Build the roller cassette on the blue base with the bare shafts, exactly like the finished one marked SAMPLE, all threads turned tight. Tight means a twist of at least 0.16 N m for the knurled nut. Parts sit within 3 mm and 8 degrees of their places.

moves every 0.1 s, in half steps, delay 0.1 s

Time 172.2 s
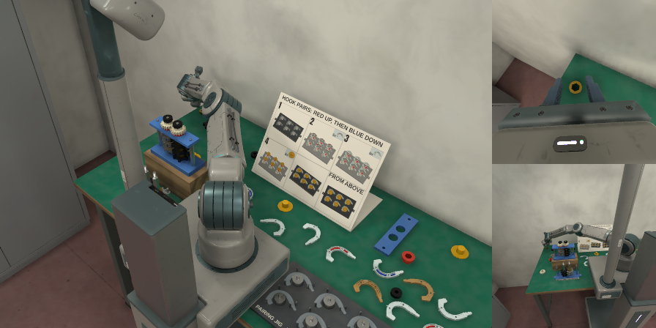C541 R453775663512574566598500482043e479704548

R503542501
R503542501
R502536499
R499526498
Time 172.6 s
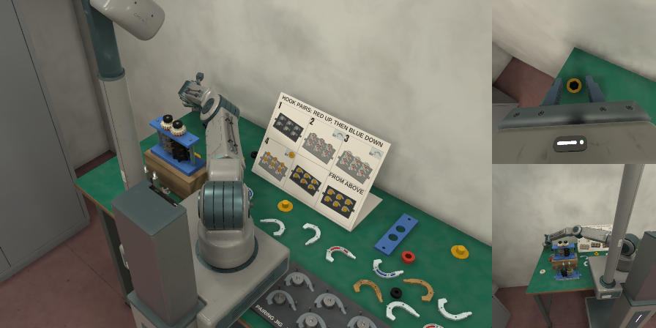C541 R454784663512574566598500482043e477711548

R500514500
hold
hold
R500498500498500501460
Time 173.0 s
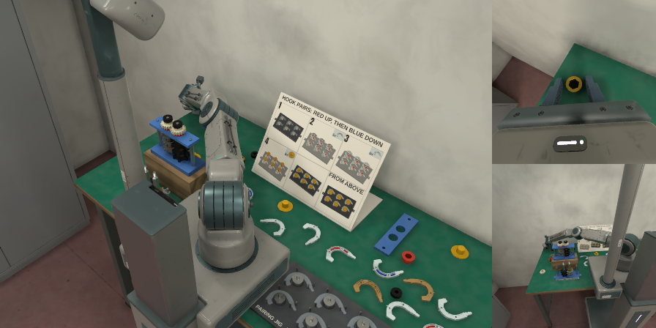C541 R454786664512574566598500482043e477712547

R500500500498500501460
R500500500500500500463
hold
hold
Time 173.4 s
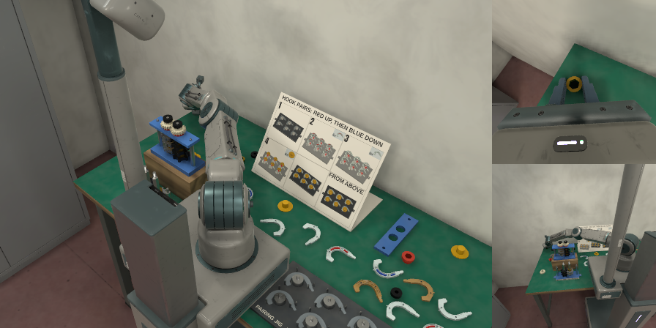C541 R454786664512574566598500482029e476713547

hold
R501478497500502500500
R499454489500506500500
R492424465500520500500e517412498
R487416434498534501500e511394494
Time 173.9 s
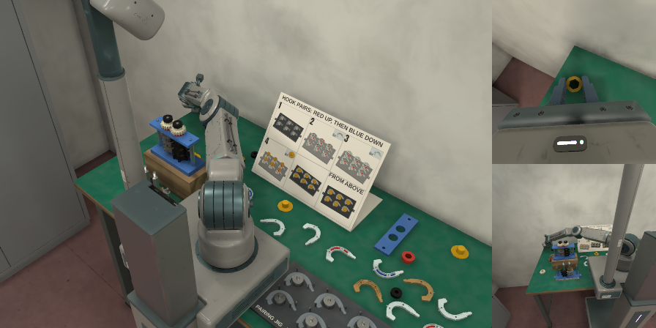C541 R453782663513574566598500481029e477708548

R481410412498546501500
R484414399497554499500
R481412394499558498500
R478414393499558498500
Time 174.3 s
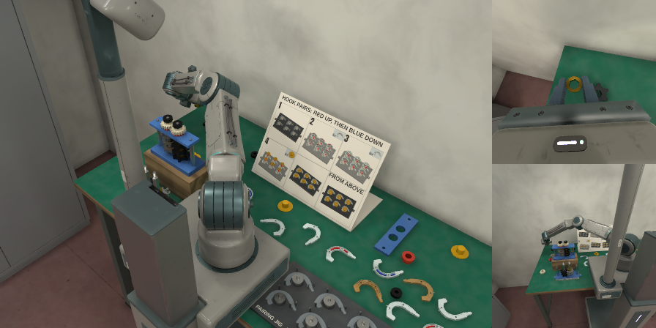C541 R450765648530574560589501454029e478687545

R478414393497556499500
R476414394497556499500
R475412393498558501500e468450474
R474414391498558501500e471458477
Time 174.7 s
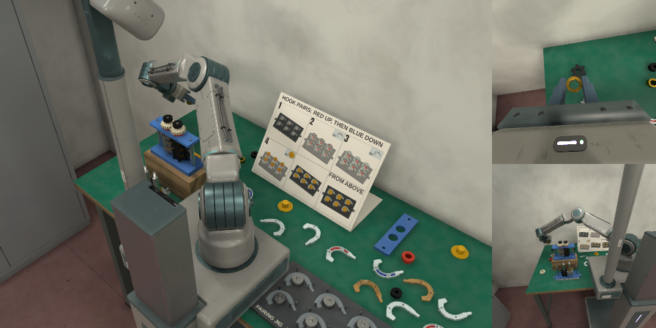C541 R446748627550574544566500425029e471672540

R474414391497558499500
R474414391497556499500
R472414390497556499500
R473416387497558499500
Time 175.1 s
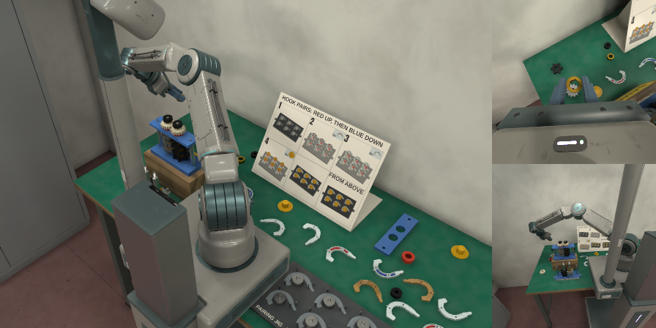C541 R441731606563575522532501405029e465663534

R470422382497562499500e455454456
R466430380497564499500e450448445
R461444371500566500500e455450447
R459462367498568501500e472456454
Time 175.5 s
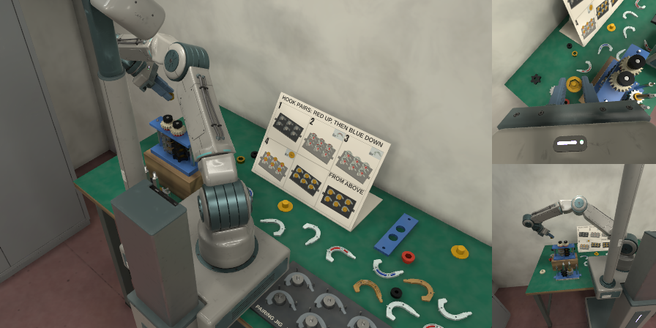C541 R435716583567574495492500400029e458653526

R458484366498572501500e486462462
R456502365498572501500e500468470
R455526367498570501500e510472476
R458544377496564502500e512476480
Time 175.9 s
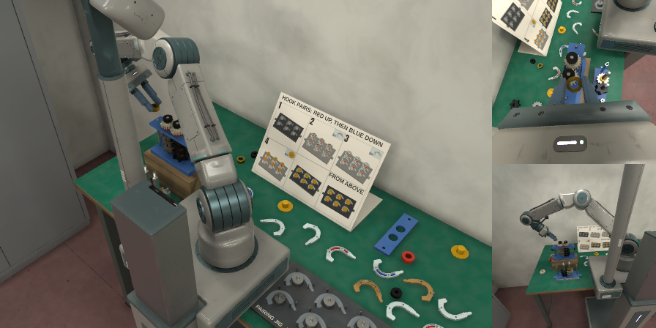C541 R427711557557575466448501414029e454645518

R465560398496554502500
R471574422498542501500
R480580452498530501500
R486580471499518503500
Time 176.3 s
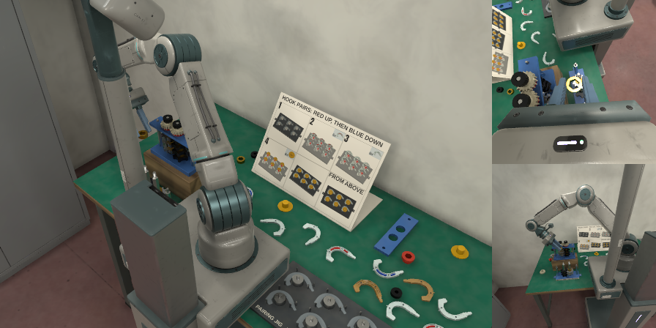C541 R420722537541574447421500439029e456642515

R493576488
R497572495
R500560500500500500500
R500546500
